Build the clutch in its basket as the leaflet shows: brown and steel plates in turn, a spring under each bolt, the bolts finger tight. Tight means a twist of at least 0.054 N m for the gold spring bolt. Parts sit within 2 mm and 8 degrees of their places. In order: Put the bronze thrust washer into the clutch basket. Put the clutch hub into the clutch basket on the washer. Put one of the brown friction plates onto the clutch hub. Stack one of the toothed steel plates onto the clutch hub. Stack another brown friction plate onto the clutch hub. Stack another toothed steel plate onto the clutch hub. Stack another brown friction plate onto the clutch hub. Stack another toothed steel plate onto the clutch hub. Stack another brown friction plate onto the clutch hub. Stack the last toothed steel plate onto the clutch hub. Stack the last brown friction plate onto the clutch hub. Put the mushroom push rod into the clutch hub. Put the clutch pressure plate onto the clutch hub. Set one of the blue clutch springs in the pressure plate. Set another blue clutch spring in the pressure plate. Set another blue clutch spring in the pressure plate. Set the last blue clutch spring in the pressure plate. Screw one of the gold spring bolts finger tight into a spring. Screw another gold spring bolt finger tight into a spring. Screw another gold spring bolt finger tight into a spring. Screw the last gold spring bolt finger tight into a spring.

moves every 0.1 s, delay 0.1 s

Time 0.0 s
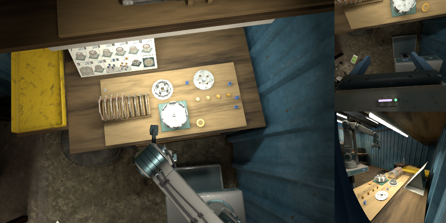C579 R489698248499600500600501508110e549618187

hold
B496500505
B487500519
B474499538
R499499496 B463498555
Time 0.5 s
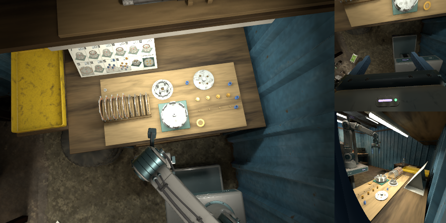C579 R486699240499600499599501513110e548618182

B456497564
B455497565
B457498560
B464498549
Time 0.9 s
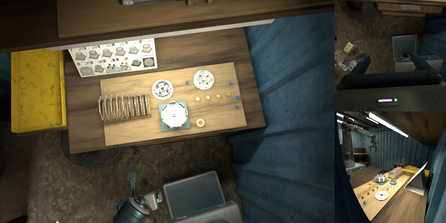C579 R477698210499600500596501529110e548618167

B475499535
B488500517
R500501504 B503500500
B518500491
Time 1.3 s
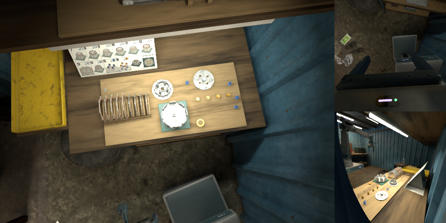C579 R475698194499600500593501538110e550618155

B532499487
B543499484
B553499481
B560499479
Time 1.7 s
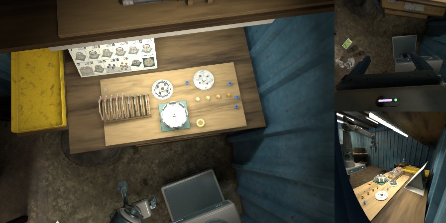C579 R472698211499600500594501534110e546618166

R500500502 B564498476
B563498475
B558499478
B551499483
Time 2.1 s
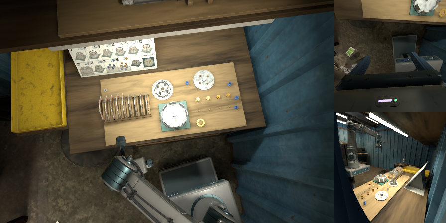C579 R469698243499600500596501527110e539618192

B541499485
B528499489
B514500496
hold
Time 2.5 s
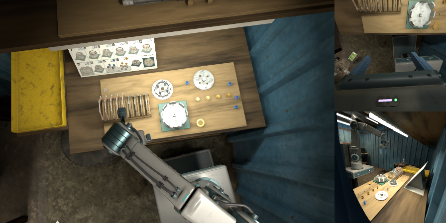C579 R468699262499600499597501523110e536618209

R500499497
hold
hold
hold
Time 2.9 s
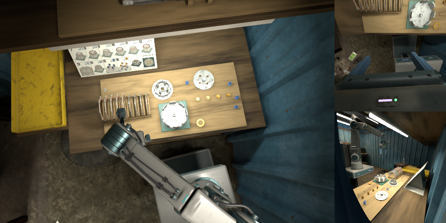C579 R468698261499600500597501523110e535618210

hold
R511505504 B500500500
R523512509500501500500
R534521513
